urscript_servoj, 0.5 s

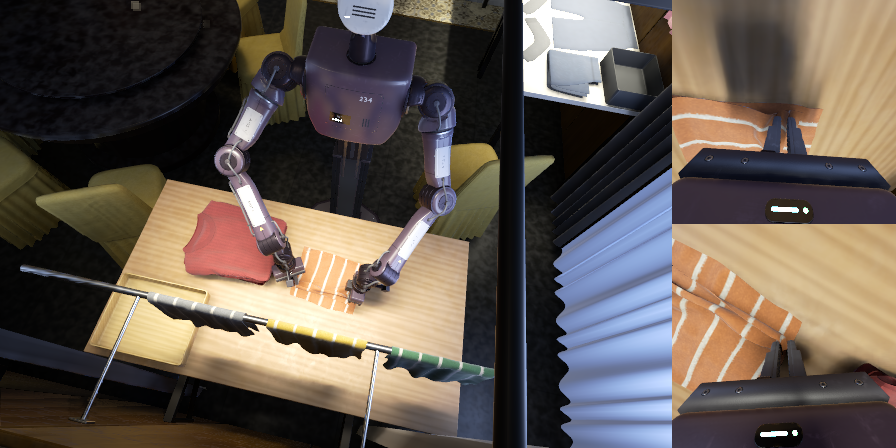R joints 51 26 -93 62 -41 -16 -94, 495 -116 824, 14 17 -97, 51 -85 -8, 10. L joints 37 20 -61 53 -50 -30 2, 507 111 822, 10 -17 -98, 99 -1 10, 8. Torso joints 940. Base. Camera 942 78 2265, -45 -5 -89, -20 98 4
servoj([0.8823, 0.4470, -1.6301, 1.0858, -0.7180, -0.2802, -1.6362]) # right
rq_move(232) # right
servoj([0.6376, 0.3439, -1.0572, 0.9288, -0.8641, -0.5300, 0.0399]) # left
rq_move(236) # left
set_torso([0.940])
set_base([0.000, 0.000, 0.0000])

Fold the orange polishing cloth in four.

servoj([0.8987, 0.4148, -1.6277, 1.0077, -0.7305, -0.2379, -1.6597]) # right
rq_move(179) # right
servoj([0.7329, 0.2225, -1.0386, 0.6673, -0.9457, -0.4722, -0.0159]) # left
rq_move(146) # left
